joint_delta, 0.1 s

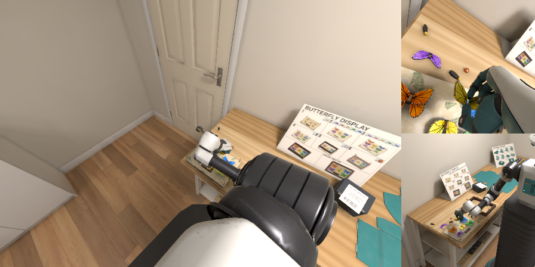R joints -14 28 111 -9 -104 104, 274 -453 75, 2 1 -100, -17 -99 -2, 6, tips 17 32 107, 18 61 108, 6 44 65, -10 42 58, -22 41 52. Torso joints 439. Base. Head -46 49. Camera 45 -61 739, 46 -47 -75, -72 -70 0

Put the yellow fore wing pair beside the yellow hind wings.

R489437495444577404494t500502498i501495498m500500500r500500500l501499501 B500500500
